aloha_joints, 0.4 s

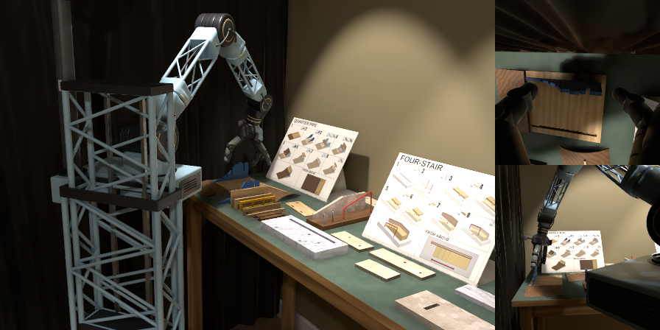R joints 6 45 0 89 21 51 20, 796 6 942, -2 29 -96, 77 -61 -20, 113, tips 0 -71 176, 30 123 159, 0 65 178, -30 124 157. Torso joints 535. Camera -1328 -897 1505, 90 37 -25, 38 -92 1
[0.101, 0.788, 0.004, 1.553, 0.371, 0.887, 0.347, 0.74, 0.000, -0.071, 0.176, 0.030, 0.123, 0.159, 0.000, 0.065, 0.178, -0.030, 0.124, 0.157, 0.535]

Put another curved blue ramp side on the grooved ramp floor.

[0.099, 0.765, 0.000, 1.547, 0.365, 0.917, 0.358, 0.71, 0.000, -0.068, 0.176, 0.030, 0.125, 0.157, 0.000, 0.064, 0.179, -0.030, 0.124, 0.157, 0.535]
